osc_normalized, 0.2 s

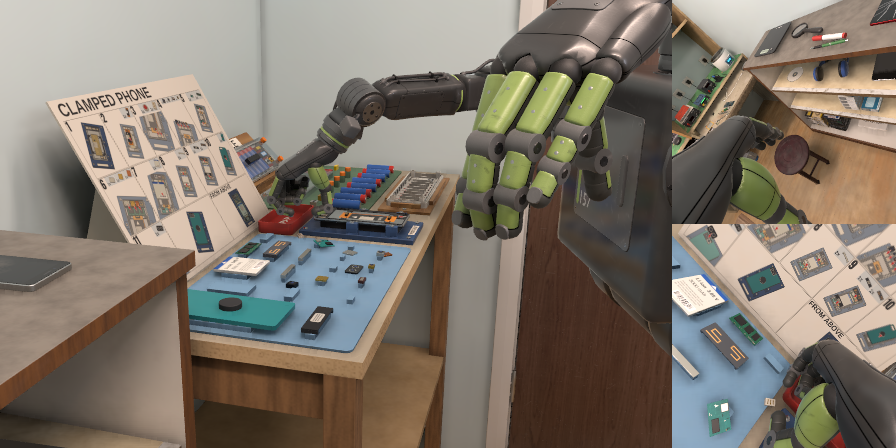R 453 -393 39, -1 2 -100, 100 -5 -1, 19, tips 17 19 107, 18 63 108, 6 43 75, -10 40 66, -21 39 60. L 296 369 277, 0 1 -100, -83 -55 -1, 96, tips 15 12 123, 21 -106 124, 4 -106 125, -13 -107 122, -28 -104 102. Base. Camera 439 792 388, -4 -96 -29, -100 4 1

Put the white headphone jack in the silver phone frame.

[0.001, -0.005, 0.000, 0.000, 0.000, 0.074, 0.82, 0.003, 0.045, 0.002, 0.000, 0.000, 0.000, 0.000, 0.000, 0.000, 0.000, 0.000, 0.000, 0.000, 0.000, 0.000, 0.000, 0.000, 0.000, 0.000, 0.000, 0.000, -1.00, 0.000, 0.000, 0.000, 0.000, 0.000, 0.000, 0.000, 0.000, 0.000, 0.000, 0.000, 0.000, 0.000, 0.000, 0.000, 0.000, 0.000, 0.000]
